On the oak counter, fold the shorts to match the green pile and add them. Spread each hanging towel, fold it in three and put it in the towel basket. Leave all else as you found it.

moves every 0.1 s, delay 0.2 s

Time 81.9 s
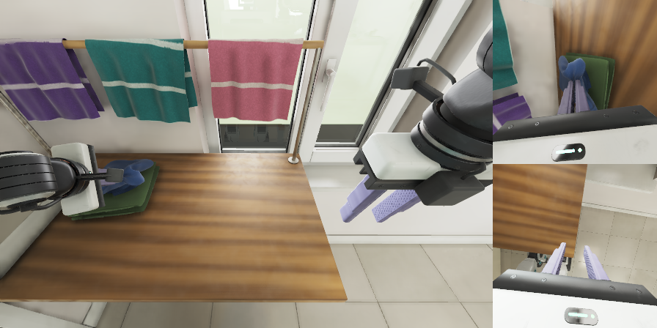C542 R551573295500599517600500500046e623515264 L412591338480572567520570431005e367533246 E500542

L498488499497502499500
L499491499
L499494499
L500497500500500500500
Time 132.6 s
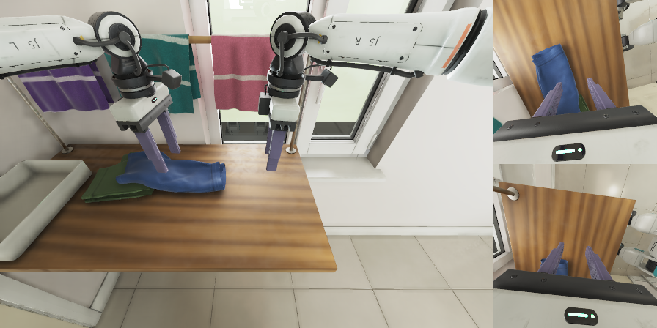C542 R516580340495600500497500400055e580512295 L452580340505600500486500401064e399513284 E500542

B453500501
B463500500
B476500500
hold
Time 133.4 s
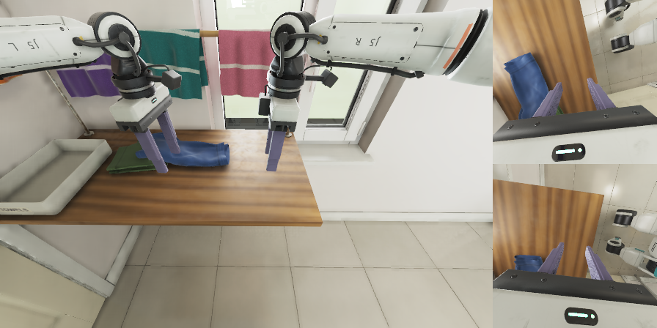C542 R516580340495600500497500400055e580512294 L451580340505600500486500401064e398513283 E500542

L499501500 B508500544
R499500500 B510501552
R499500500 L499500500 B511501559
B512501565
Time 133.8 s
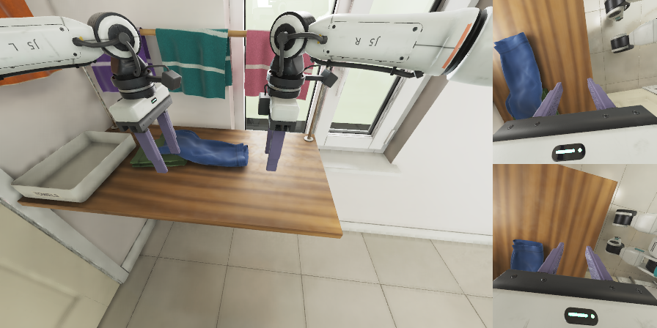C542 R516580340495600500497500400055e581512292 L451580340505600500486501401064e400513285 E500542

R499500500 B513501570
B514501574
L499500499 B514501576
B515501577
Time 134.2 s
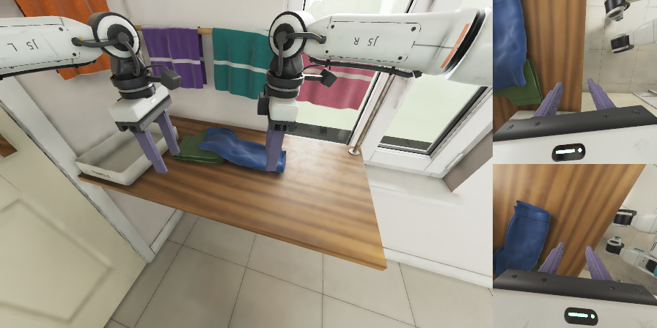C542 R516580340495600500497500400055e582512292 L451580340506600500486501401064e400513286 E500542

B515501577
B514501575
B513501572
B513501567
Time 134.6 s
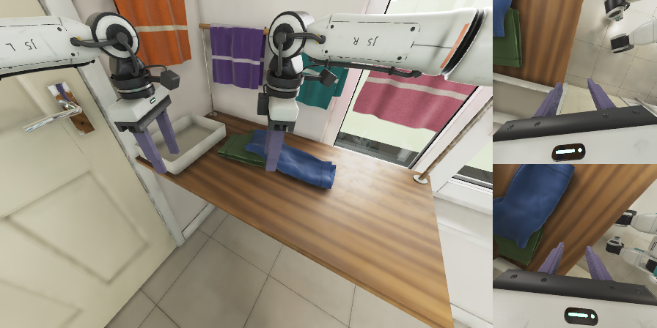C542 R516580340495600500497500400055e581512292 L451580340506600500486501401064e400513285 E500542

B512500561
L501500501 B510500555
B509500547
B508501538
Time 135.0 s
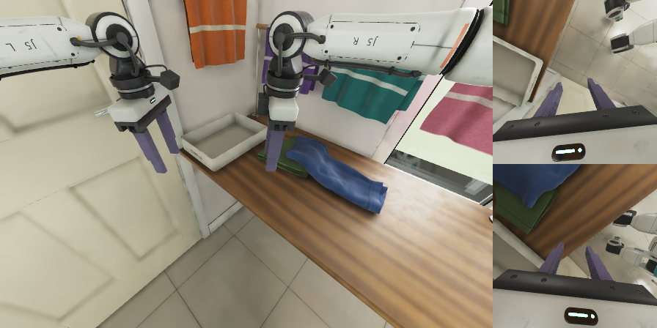C542 R516580340495600500497500400055e579512295 L451580340506600500486501401064e398513283 E500542

R501500500 B506501529
L501500500 B503500520
B501500509
R502500500 B501500498
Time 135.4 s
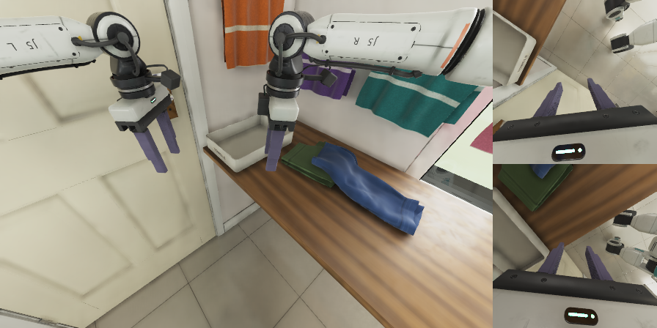C542 R516580340495600500497500400055e580512295 L451580340506600500486501401064e399513283 E500542

B504500487
B508499475
R501500500 L501500501 B511499464
L502500501 B514500455
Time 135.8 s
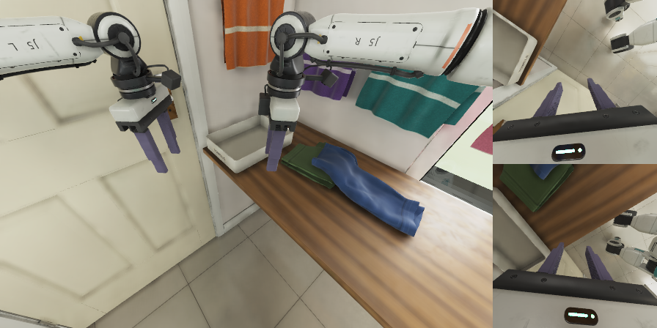C542 R517580341495600500497500400055e580512295 L451580340506600500486501401064e399513284 E500542

R501500500500501500500 B517500446
B520499438
L501501501 B521498432
B522498428
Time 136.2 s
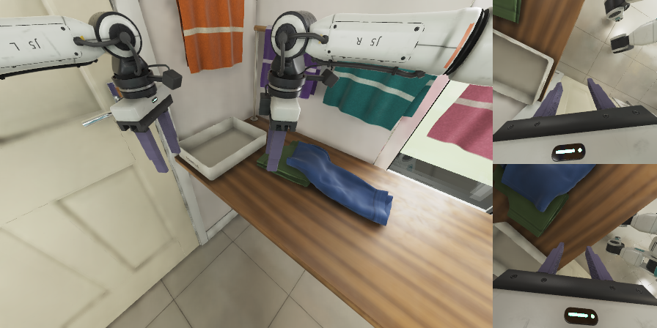C542 R517580340495600500496500400055e580512295 L452580340506600500486501401064e399513284 E500542

B523499426
B523499425
R500500500 L500500500 B523498425
B522498428
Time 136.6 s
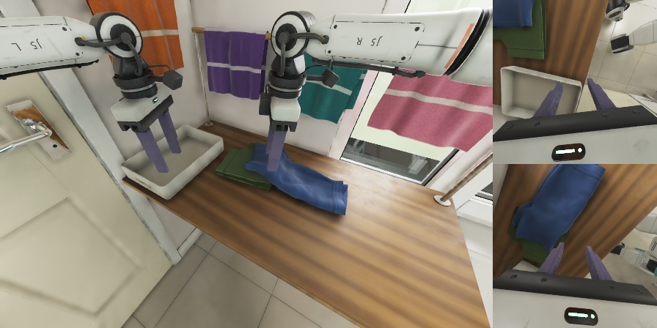C542 R517580340495600500496500400055e580512295 L452580341505600499486500401064e399513284 E500542

B521499433
B519499439
B516499446
B513499455
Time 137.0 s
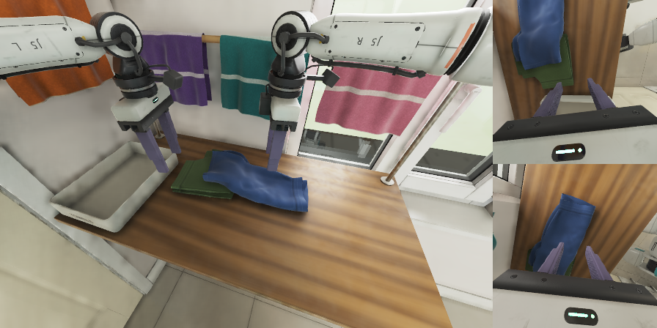C542 R517580340495600500496500400055e578512295 L452580340505600499486500401064e398513281 E500542

B511500465
R499500499 B508500476
R498500500 L498500500 B504500488
hold
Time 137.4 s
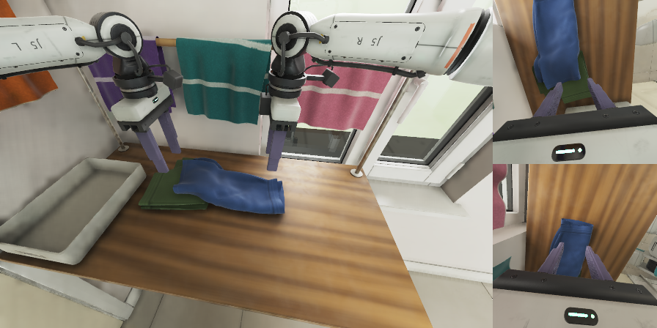C542 R517580340495600500496500400055e580512294 L452580340505600499486500401064e399513284 E500542

hold
hold
L500500500
hold
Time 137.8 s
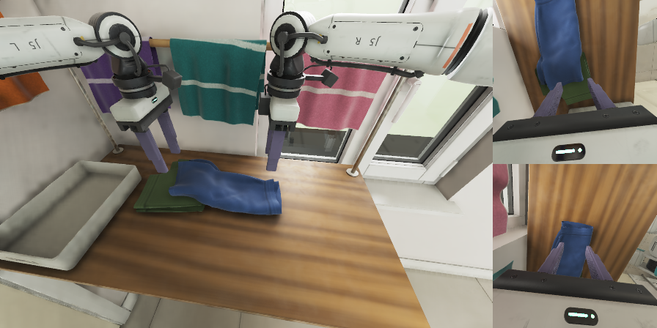C542 R517580340495600500496500400055e580512295 L452580340505600500486501401064e399513284 E500542

hold
R499502501 L501502503501500500497
R499505502501501499500 L501504506502500500496
R498508504502502499500 L502507509502500501500
R497511506502502499497 L502509513503500501500
R497514508503502498500 L503512518505500501500
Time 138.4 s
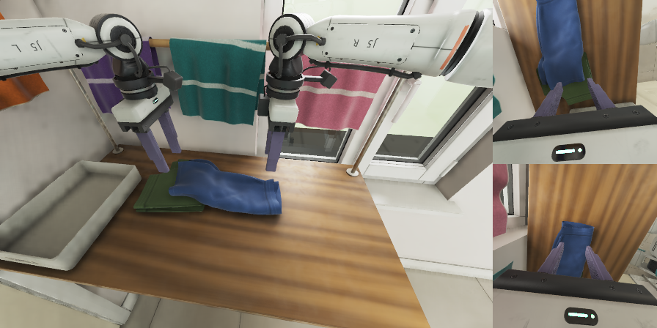C542 R516581341496600501495501400055e579513295 L452581342505600502486502401060e400514285 E500542

R496516509503503498500 L504513520506499501496
R495518509503503499500 L504514522506499501500
R496520509503503499500 L504515523506500500500
R496520510504503498500 L504516522505500500500
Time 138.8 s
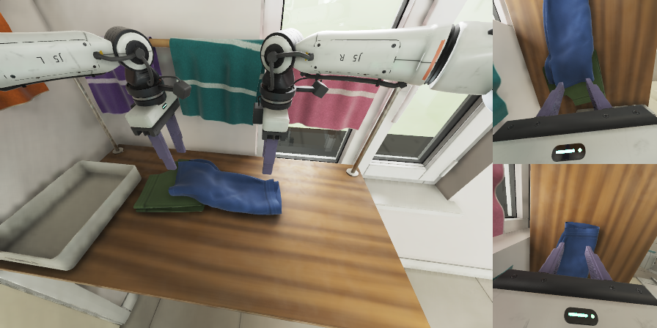C542 R515588345498600505491505401052e576515297 L453587350503600509486509401056e403516288 E500542

R496519510503503498500 L504515521504500501496
R496518510502502499500 L504514520504500501500
R497517509501501500497 L503513518
R497516508500500500497 L502512515500500500500
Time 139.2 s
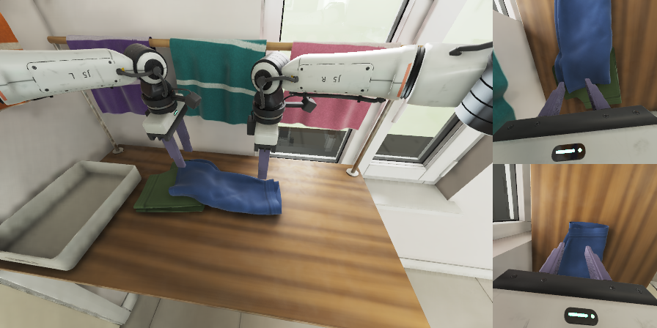C542 R513597349501600509487509401052e571519299 L455594360502599515486515402052e408520291 E500542

R497515509498500500497 L502512514498500500500
R497516509496500501500 L502512513496500501500
R498516508495500501500 L502511512495500501500
R499514506495500501500 L502510510495500501500
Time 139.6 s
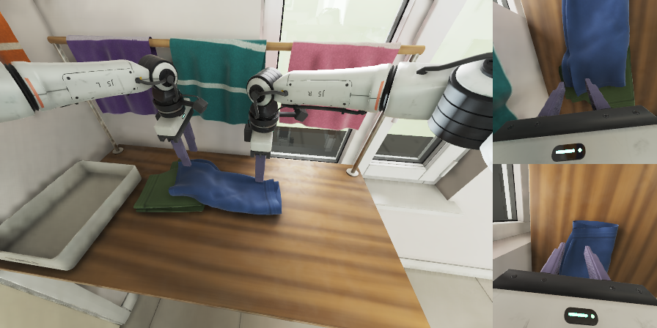C542 R511604353501600507486507401049e566525300 L456599367502599513486514402052e415525296 E500542

R498513504496500501500 L501509506495500501500
R499512503497500500500 L501508503495500501500
R500511502497500500500 L500508502496500501500
R500511500497500501500 L500508502496500501500
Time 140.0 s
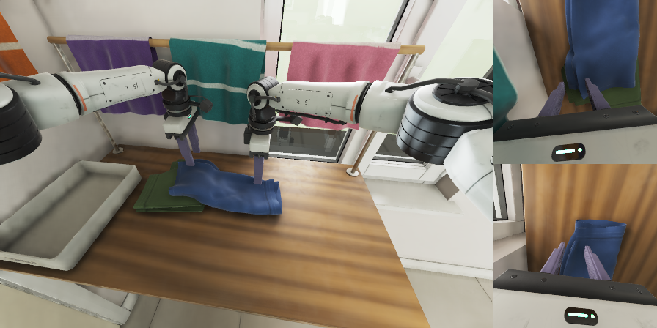C542 R511610355500600500486500401049e561532301 L457604370501600505486505401052e426530300 E500542

R500510500497500501500 L500508501496500501500
R500509500498500500500 L501507500497500501500
R500508500498500500500 L500506500498500500500
R500506501 L499504500498500500500
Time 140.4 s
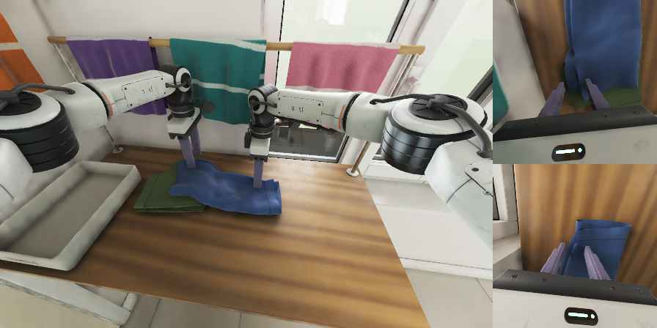C542 R511615356499600495486495401049e558536302 L457607371500600498486498401052e434534301 E500542

R500503501 L499503500
hold
R500501500500500500500
hold
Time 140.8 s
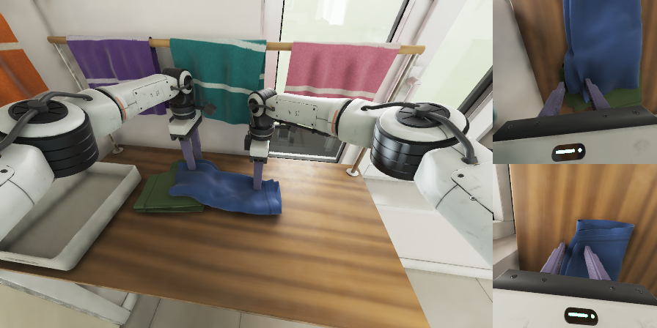C542 R511617356499600493486493401049e557537302 L457609371500600496486496401052e437536301 E500542

hold
R500501500500500500496 L500501501500500500495
hold
hold
hold
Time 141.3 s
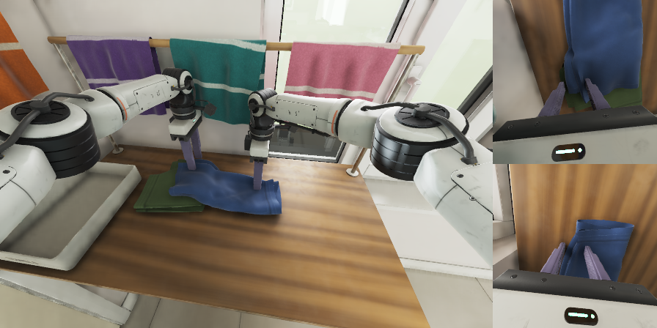C542 R511617356499600493486493401045e556537302 L457609371500600496486496401052e437536301 E500542

hold
hold
R500501501500500500497
R500501501500500500490
R500501500500500500496 L500500500500500500494
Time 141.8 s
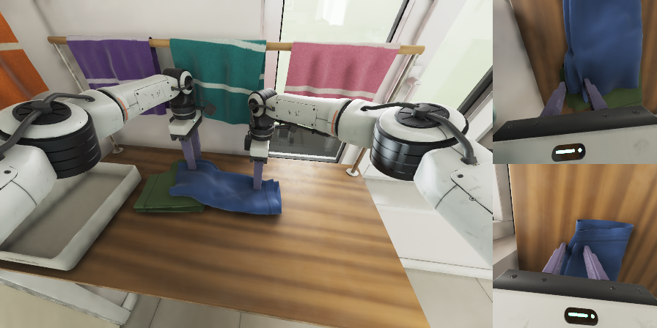C542 R511617356499600493486493401042e556537302 L457609371500600496486496401047e438536302 E500542

R500501499500500500504 L500500499
R500501498500500500497 L500500498499500500489
R500501498 L499500497
R500501497499500500490 L500501497499500500492
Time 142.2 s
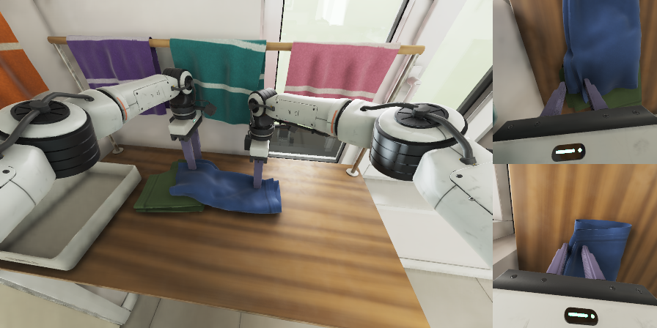C542 R510617355499600492486492401039e557537302 L457609370500600495486495401045e437536301 E500542

R500501498 L499500498
R500501498499500500493 L500501497499500501495
R500501497 L499500497
R500502497500500500495 L500501497499500500494
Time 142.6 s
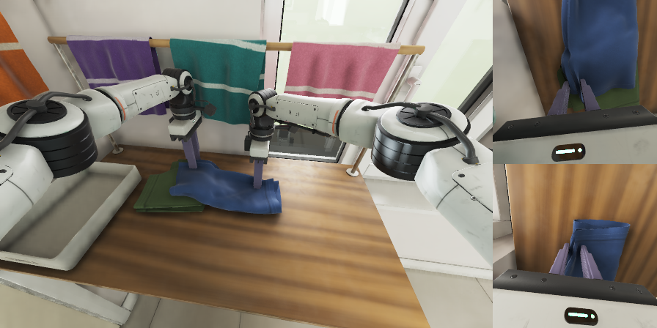C542 R510617354498600491486491401023e557537302 L457609369499600494486494401024e436536301 E500542

R500501497499500500500 L500501497498500500500
R500501498499500500495 L500501497498500500495
R500501497499500500500 L500501497
R500501497499500500493 L499500497499500500493
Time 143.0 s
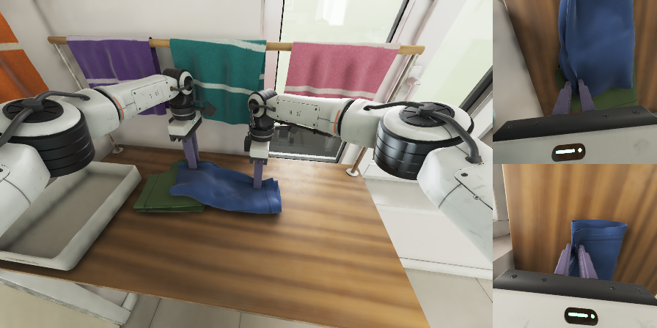C542 R510617353498599490486490401014e557537302 L457609368499600492486492401014e436536301 E500542

R500501497499500500493 L499501498499500500493
R500502497 L500502498499500500500
R500502497499500500500 L499502497
R499502497 L499502497499500500500
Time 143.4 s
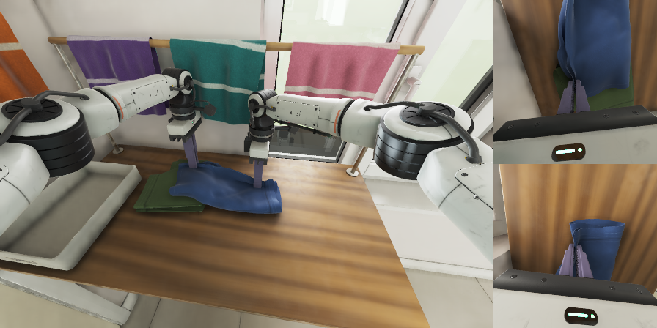C542 R510617352498599489487489402007e558537302 L456608367499600491486491401006e435536301 E500542

R499502498499500500500
R500501499
hold
hold
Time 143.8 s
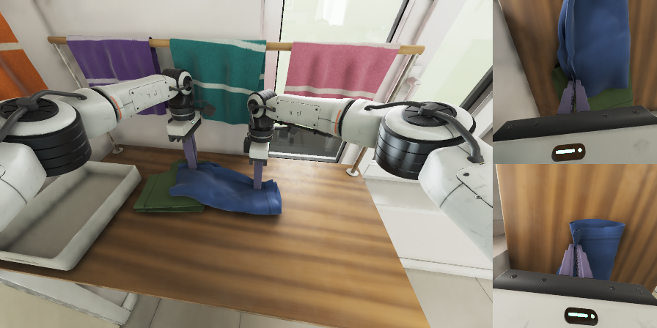C542 R510617351498599488487488402007e558537302 L456609366499600490486490401005e434535301 E500542

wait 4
R500500498501500500500 L499500498501500500500
R499499497503500499500 L499498496502500500500
R499496495505500499500 L498495493504500500500
R499494493507500499500 L498492491506500499500
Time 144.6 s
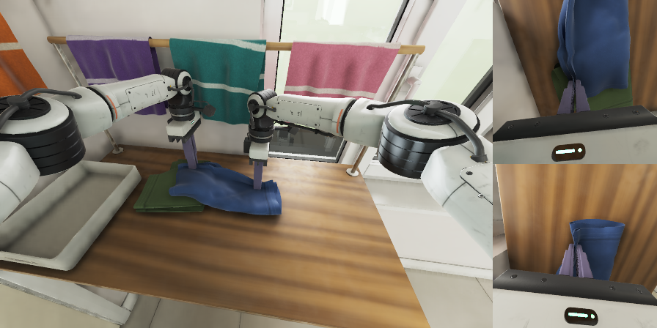C542 R510616350499600491487491401006e560536302 L456608365499600493486493401005e430534301 E500542

R498492491508500499500 L497489490507500499500
R497490489508500499500e514480497 L497487488507500499500e468481487
R497489489507500500490 L497486487506500498500
R497488489505500500500 L497486486504500498500
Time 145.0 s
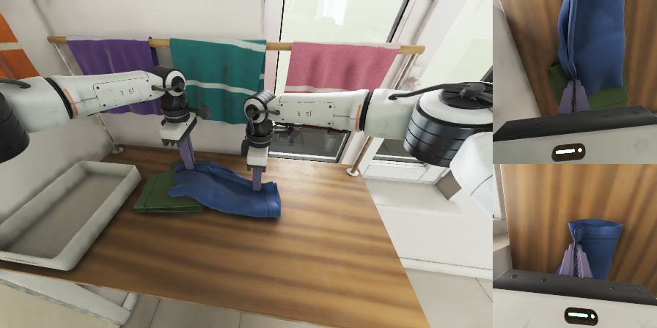C542 R509613346501600503487503401006e567528301 L455604361500600503486503401005e415526296 E500542

R497488490 L497485486503500499500
R496487490501500499500 L496483486
R495484488501500499500 L495480484500499500500
R494482488501499500500 L494478482501499500500
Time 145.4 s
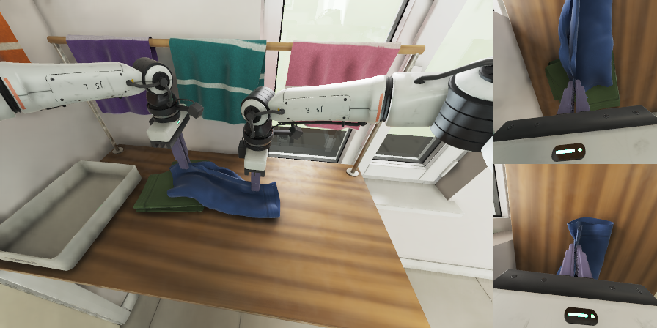C542 R507607342501600508487508401005e570522300 L453597355501600509486509401005e406521291 E500542

R494481488501499500500 L493476481501499500500
R493480488 L493475481
R493480489500499500500 L493475483500499500500
R493480490500498500500 L493476484500499500500
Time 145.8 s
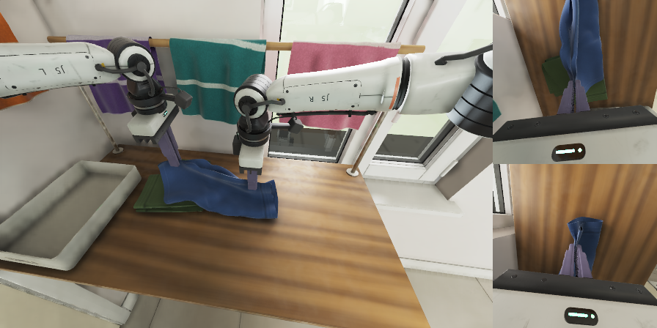C542 R505599336501600510488510401005e570517298 L450586346501599510488510401005e398515284 E500542

R494482491 L493477485e491488488
R495483492 L494479487499499500500
R495484494500499499500 L495480489
R495484495 L495481491500499500500
